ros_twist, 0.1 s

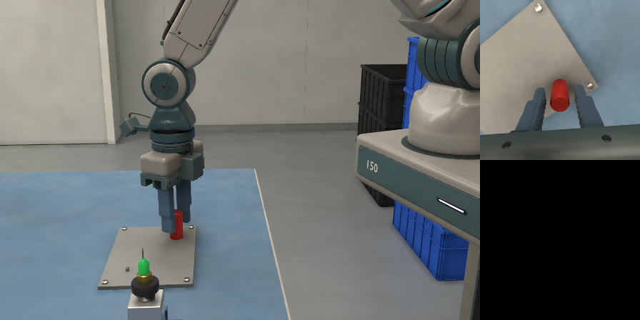R 534 -77 37, 0 0 -100, -75 -66 0, 34. Camera 733 704 395, -35 -88 -31, -93 37 0

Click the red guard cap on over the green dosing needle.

twist: {linear: {x: -0.003, y: 0.003, z: -0.003}, angular: {x: 0.00, y: 0.00, z: 0.00}}
gripper: {position: 0.000}
